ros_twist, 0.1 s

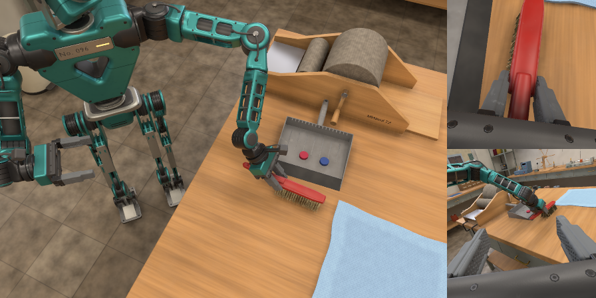R 395 -67 1082, 9 99 -7, 99 -9 -4, 94. L 539 450 852, 46 44 -77, 69 -72 0, 36. Camera 952 101 1816, -52 19 -83, 35 94 0

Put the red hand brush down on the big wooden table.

right_twist: {linear: {x: 0.000, y: 0.000, z: 0.000}, angular: {x: 0.00, y: 0.00, z: 0.00}}
right_gripper: {position: 0.094}
left_twist: {linear: {x: -0.005, y: -0.010, z: 0.005}, angular: {x: 0.00, y: 0.00, z: 0.00}}
left_gripper: {position: 0.074}
